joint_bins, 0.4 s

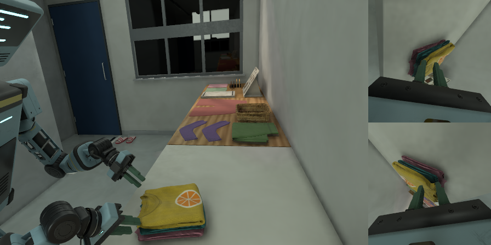R joints 29 19 -22 123 -154 68 -65, 492 -109 76, 64 47 -61, -71 6 -70, 30. L joints 30 21 -24 122 -154 60 -68, 505 106 86, 69 -49 -53, 62 3 78, 18. Torso joints 447. Base. Camera 606 -664 556, 10 94 -31, 99 -13 -7

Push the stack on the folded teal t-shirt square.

129 117 133 133 116 163 162 85 128 128 128 128 128 128 128 43 128 128 128 128
